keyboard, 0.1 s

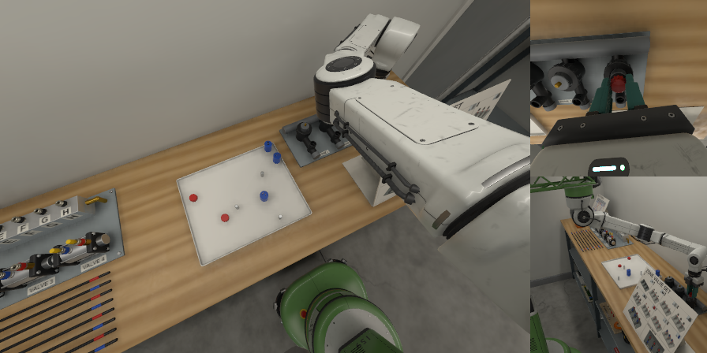R 352 524 518, 0 100 0, 85 0 52, 27. Base. Head -28 68. Camera 629, 0 93 37, 100 0 0

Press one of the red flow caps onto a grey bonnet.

> f3 x25
